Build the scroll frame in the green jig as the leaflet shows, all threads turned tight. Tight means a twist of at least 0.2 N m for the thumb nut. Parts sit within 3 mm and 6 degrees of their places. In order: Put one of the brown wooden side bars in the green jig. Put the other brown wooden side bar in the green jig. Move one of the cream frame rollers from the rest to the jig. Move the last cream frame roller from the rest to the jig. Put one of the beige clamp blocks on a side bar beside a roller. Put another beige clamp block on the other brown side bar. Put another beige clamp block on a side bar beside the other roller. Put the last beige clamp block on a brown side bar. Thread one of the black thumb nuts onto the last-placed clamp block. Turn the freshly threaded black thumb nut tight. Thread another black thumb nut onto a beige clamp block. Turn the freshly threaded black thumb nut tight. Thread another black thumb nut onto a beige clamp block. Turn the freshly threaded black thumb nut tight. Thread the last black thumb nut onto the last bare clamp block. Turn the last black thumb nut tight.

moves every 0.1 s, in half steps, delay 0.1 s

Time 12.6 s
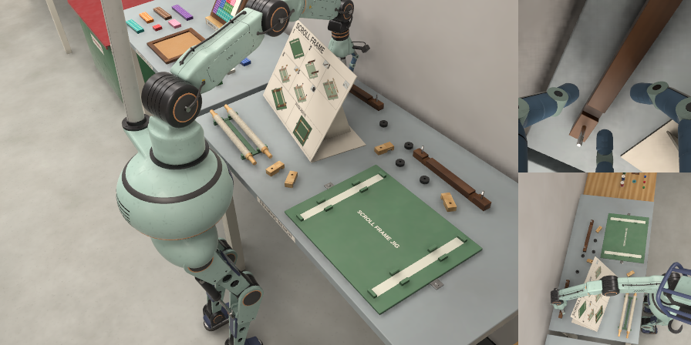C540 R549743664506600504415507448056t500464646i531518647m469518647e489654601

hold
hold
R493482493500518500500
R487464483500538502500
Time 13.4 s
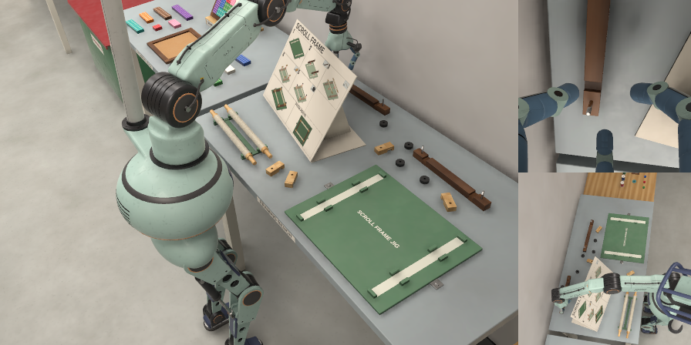C540 R547734659505600500400505494056t500464646i531518647m469518647e488645599

R502476476501582504500
R506478477501584504500
R510482475501584504500
R515486474503584505500
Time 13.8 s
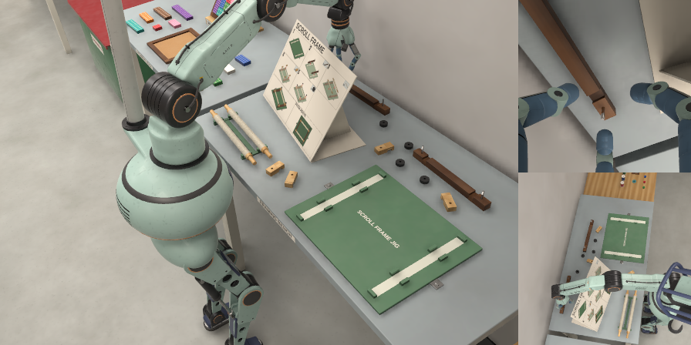C540 R547729654502600499415502553056t500464646i531518647m469518647e488641596

R519494475504584503500
R521498475504584503500
R522502478504582503500
R526506480504584501500
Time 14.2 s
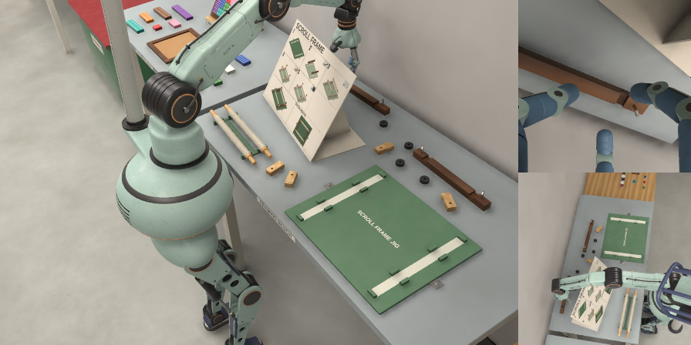C540 R551728649500600501462499593056t500464646i531518647m469518647e490639593

R527512483504584501500
R525516486504584501500
R524520490504584499500
R526524492502584498500
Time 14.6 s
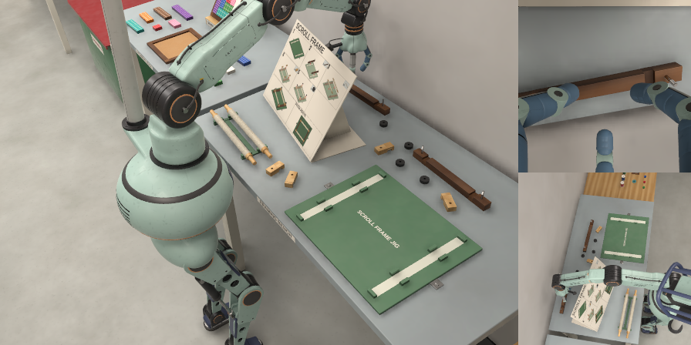C540 R557730646501600504524496597056t500464646i531518647m469518647e493641590

R525530496502582498500
R522536500503580496500
R516540503503566496500
R509542504502548498500
